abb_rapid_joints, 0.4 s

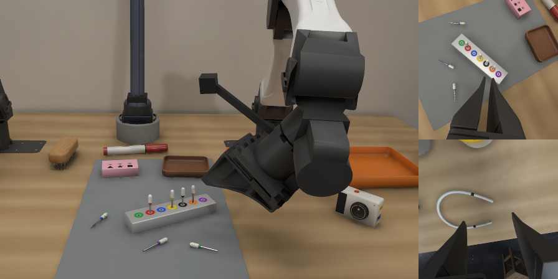R joints 1 25 72 83 91 3, 399 -297 127, 0 -2 -100, 4 100 -3, 75. L joints 10 39 76 84 58 57, 379 122 82, -36 -48 -80, -80 60 0, 10. Camera 908 45 344, -93 13 -36, 12 99 5
T_ROB_R: MoveAbsJ [0.7,25.4,72.1,82.8,91.4,3.2], vmax, fine, tool0;
T_ROB_R: g_MoveTo 75.0;
T_ROB_L: MoveAbsJ [9.7,38.7,76.3,84.2,58.0,57.1], vmax, fine, tool0;
T_ROB_L: g_MoveTo 10.3;

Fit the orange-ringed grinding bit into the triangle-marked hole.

T_ROB_L: MoveAbsJ [12.8,38.8,83.9,76.7,58.9,56.0], vmax, fine, tool0;
